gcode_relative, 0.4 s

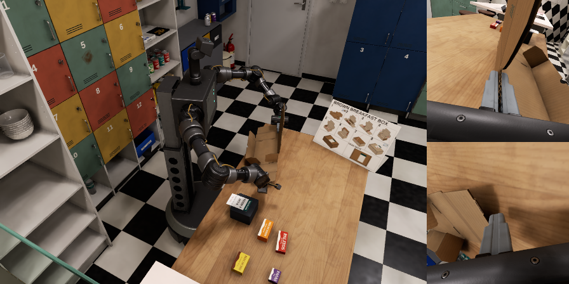R 490 -295 47, 13 58 -81, 1 -82 -58, 0. L 544 130 107, 2 -99 -17, -100 -2 1, 2. Base. Camera 474 -1444 1305, -18 75 -64, 98 20 -3

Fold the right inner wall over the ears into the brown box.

T1 G91 G1 X-0.3 Y22.7 Z-18.2 A0.3 B0.1 C0.0 S0.0
T2 G91 G1 X-0.6 Y0.3 Z1.6 A0.0 B0.0 C0.0 S0.4
